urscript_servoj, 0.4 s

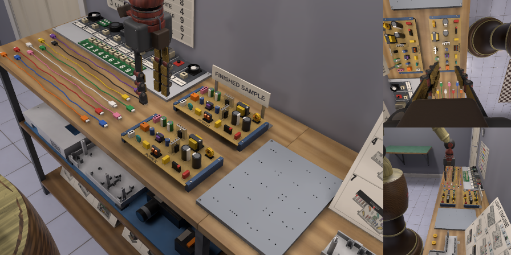R joints -4 12 36 95 1 37 100, 558 40 156, 0 1 -100, -99 10 0, 43. Torso joints 261. Camera 45 -475 668, 60 46 -65, 62 -78 1
servoj([-0.0721, 0.2115, 0.6230, 1.6533, 0.0104, 0.6513, 1.7380])
rq_move(171)
set_torso([0.261])

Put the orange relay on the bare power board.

servoj([-0.0518, 0.1958, 0.6076, 1.6555, 0.0010, 0.6862, 1.7250])
rq_move(68)
